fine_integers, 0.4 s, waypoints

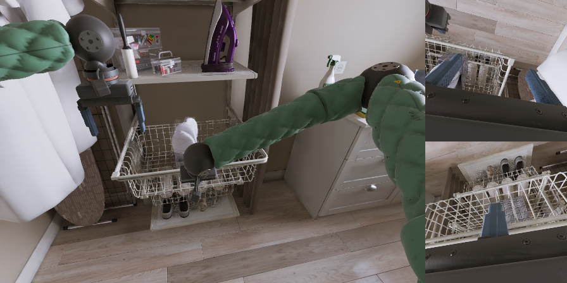R 645 -58 121, 50 0 -87, 1 100 0, 0. L 625 146 369, 0 0 -100, 0 100 0, 110. Camera 150 -16 607, 83 -16 -54, -19 -98 0
64459,-5781,12139,84,26175,-4,0,62546,14602,36944,22,-31391,-12,11000

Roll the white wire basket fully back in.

67582,-5944,12784,87,26176,-10,0,62561,14575,36934,16,-31401,-22,11000
